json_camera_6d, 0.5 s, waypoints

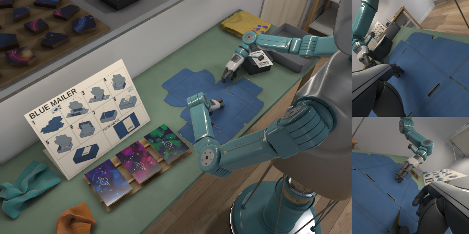R 251 -170 1505, -22 77 61, -66 34 -67, 31, tips 16 15 107, 16 77 107, 6 44 74. L 151 3 1396, -8 55 83, -69 57 -45, 96, tips 15 37 105, 21 -130 107, 4 -131 107. Base. Camera 1856, 1 -63 -77
{"right": {"position": [0.251, -0.170, 1.505], "rotation": [0.715, 0.548, -0.434, -0.664, 0.338, -0.667], "gripper": 0.031, "thumb": [0.016, 0.015, 0.107], "index": [0.016, 0.077, 0.107], "middle": [0.006, 0.044, 0.074]}, "left": {"position": [0.151, 0.003, 1.396], "rotation": [0.716, 0.612, -0.335, -0.693, 0.567, -0.446], "gripper": 0.096, "thumb": [0.015, 0.037, 0.105], "index": [0.021, -0.130, 0.107], "middle": [0.004, -0.131, 0.107]}, "base": [0.000, 0.000, 0.000]}

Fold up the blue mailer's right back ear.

{"right": {"position": [0.224, -0.174, 1.465], "rotation": [0.721, 0.539, -0.435, -0.658, 0.337, -0.674], "gripper": 0.027, "thumb": [0.016, 0.018, 0.106], "index": [0.016, 0.077, 0.107], "middle": [0.006, 0.044, 0.074]}, "left": {"position": [0.152, 0.013, 1.405], "rotation": [0.716, 0.607, -0.345, -0.694, 0.564, -0.448], "gripper": 0.096, "thumb": [0.016, 0.032, 0.110], "index": [0.021, -0.129, 0.107], "middle": [0.004, -0.127, 0.111]}, "base": [0.000, 0.000, 0.000]}
